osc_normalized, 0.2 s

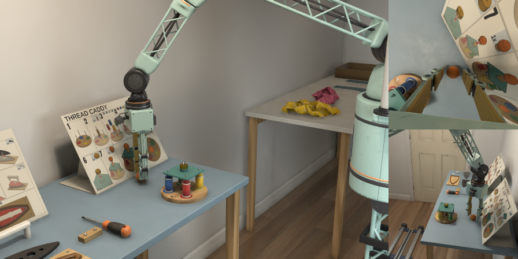R 745 539 48, -1 0 -100, 83 -55 0, 63. Base. Camera -423 1753 713, 58 -76 -29, -80 -60 -1

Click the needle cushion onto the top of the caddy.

[0.000, 0.000, -0.040, 0.000, 0.000, 0.000, 0.28, 0.000, 0.000, 0.000]
